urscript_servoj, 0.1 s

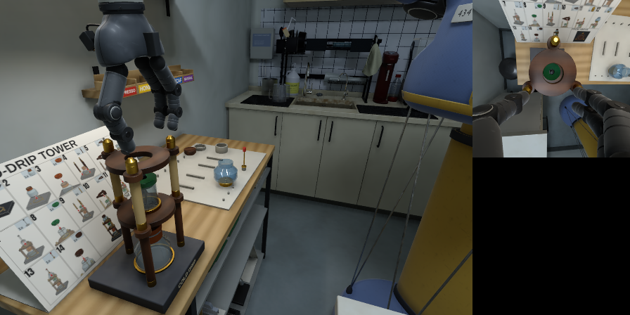R joints 109 -3 -126 60 -74 35 -86, 926 68 357, -5 -9 -99, -56 -82 10, 80, tips 0 -52 177, 15 50 178, -15 51 178. Torso joints 846. Base. Camera 873 517 492, -21 -89 -40, -97 23 1
servoj([1.9077, -0.0575, -2.1920, 1.0406, -1.2911, 0.6075, -1.4945])
rq_move(121)
set_thumb([0.000, -0.052, 0.177])
set_index([0.015, 0.050, 0.178])
set_middle([-0.015, 0.051, 0.178])
set_torso([0.846])
set_base([0.000, 0.000, 0.0000])

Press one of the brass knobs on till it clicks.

servoj([1.9080, -0.0562, -2.1914, 1.0423, -1.2907, 0.6065, -1.4939])
set_middle([-0.015, 0.051, 0.179])
set_base([0.000, 0.000, -0.0003])
